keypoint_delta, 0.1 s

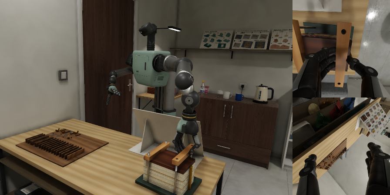R -279 391 1733, 14 56 -82, 62 -69 -37, 126, tips 0 -76 145, 23 74 147, 0 74 147, -23 74 147. L 191 410 843, 0 100 1, 82 1 -57, 22, tips 0 20 144, 23 -19 146, 0 -19 146, -23 -19 146. Base. Camera 592, 1 21 98, 100 -4 0

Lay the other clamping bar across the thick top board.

R500500500500500500500500500t500500500i500499500m500500500r500500500 L499501499488500509512500492t500474488i500515495m500516494r500515494 B500500500
